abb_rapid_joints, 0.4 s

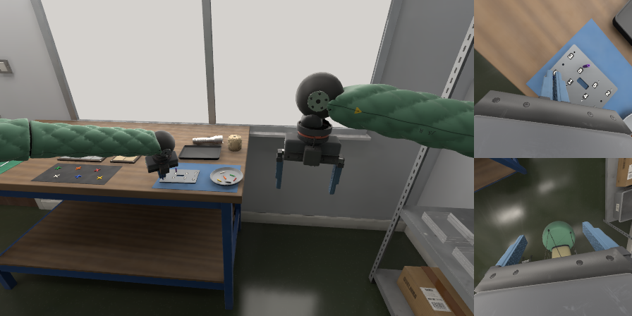R joints 96 36 -81 118 -81 99 -98, 639 -49 230, 0 0 -100, 0 -100 0, 110. L joints 103 54 -119 93 65 -67 87, 905 473 34, 38 32 -87, 63 -77 -1, 4. Torso joints 617. Camera 153 20 552, 87 17 -47, 19 -98 0
T_ROB_R: MoveAbsJ [95.5,36.5,-81.3,117.6,-80.8,98.5,-97.9], vmax, fine, tool0;
T_ROB_R: g_MoveTo 110.0;
T_ROB_L: MoveAbsJ [103.3,53.6,-119.0,93.4,65.0,-67.1,87.5], vmax, fine, tool0;
T_ROB_L: g_MoveTo 4.2;
Set_torso [616.7];

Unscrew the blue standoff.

T_ROB_R: MoveAbsJ [95.6,36.4,-81.2,117.6,-80.8,98.6,-97.8], vmax, fine, tool0;
T_ROB_L: MoveAbsJ [99.8,43.6,-116.4,79.6,76.5,-90.5,129.3], vmax, fine, tool0;
T_ROB_L: g_MoveTo 0.0;
